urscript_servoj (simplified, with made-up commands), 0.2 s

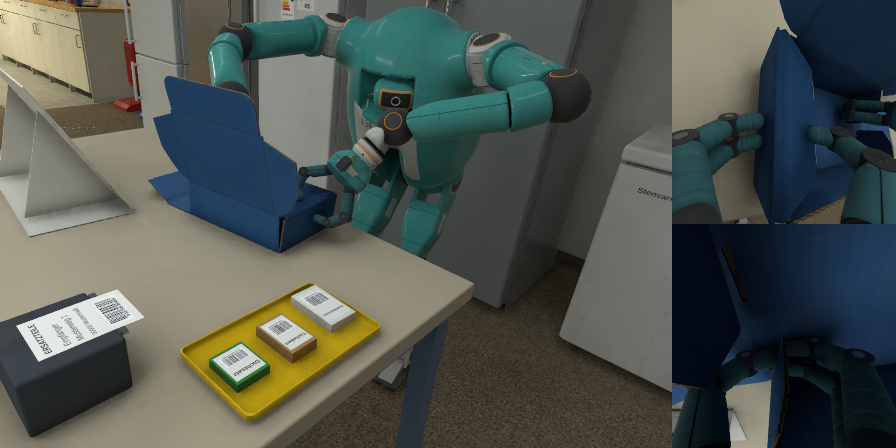R joints 105 39 -87 69 -97 68 151, 643 -93 2, 23 0 -97, 9 100 2, 0, tips 0 -14 129, 12 6 128, -12 1 128. L joints 90 68 -79 111 -132 38 4, 591 113 51, 58 -42 -70, -1 -86 51, 42, tips 0 31 130, 12 -28 131, -12 -29 130. Torso joints 415. Base. Camera 1242 632 443, -74 -51 -45, -59 80 7
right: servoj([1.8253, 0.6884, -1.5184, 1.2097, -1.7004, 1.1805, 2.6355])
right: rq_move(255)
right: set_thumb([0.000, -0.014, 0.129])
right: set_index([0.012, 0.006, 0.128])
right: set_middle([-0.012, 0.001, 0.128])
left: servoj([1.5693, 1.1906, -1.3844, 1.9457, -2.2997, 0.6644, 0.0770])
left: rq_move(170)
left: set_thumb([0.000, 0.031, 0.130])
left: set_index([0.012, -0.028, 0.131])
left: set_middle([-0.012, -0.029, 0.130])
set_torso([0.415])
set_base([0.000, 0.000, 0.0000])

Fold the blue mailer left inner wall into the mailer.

right: servoj([1.8019, 0.6638, -1.5307, 1.1835, -1.7087, 1.1583, 2.6220])
right: set_thumb([0.000, -0.002, 0.124])
right: set_index([0.012, -0.002, 0.126])
right: set_middle([-0.012, -0.002, 0.127])
left: servoj([1.5963, 1.1167, -1.4179, 1.8793, -2.3927, 0.7458, 0.1117])
left: rq_move(201)
left: set_thumb([0.000, 0.027, 0.130])
left: set_middle([-0.012, -0.028, 0.130])
set_base([0.000, 0.000, -0.0003])
